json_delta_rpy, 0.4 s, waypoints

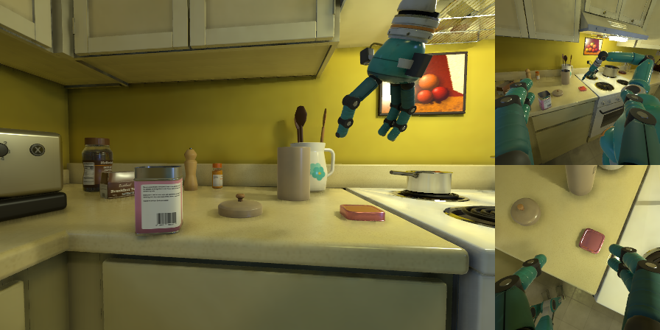R 374 -488 181, 46 -17 -87, -31 -95 2, 93, tips 0 -56 146, 12 54 147, -12 54 147. L 261 114 395, 34 -94 -7, -94 -34 3, 126, tips 0 75 145, 12 -74 147, -12 -74 147. Camera 176 -56 132, 79 -61 -4, -61 -79 0

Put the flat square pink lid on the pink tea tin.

{"right": {"position": {"x": 33.5, "y": -58.5, "z": -101.1}, "rotation": {"roll": -4.6, "pitch": -4.0, "yaw": -23.2}, "grip": 0.75, "thumb": {"thumb_x": 0.0, "thumb_y": -0.5, "thumb_z": -0.6}, "index": {"index_x": 0.0, "index_y": 0.8, "index_z": -0.5}, "middle": {"middle_x": 0.0, "middle_y": 0.8, "middle_z": -0.5}}, "left": {"position": {"x": -0.2, "y": 0.1, "z": 0.1}}}
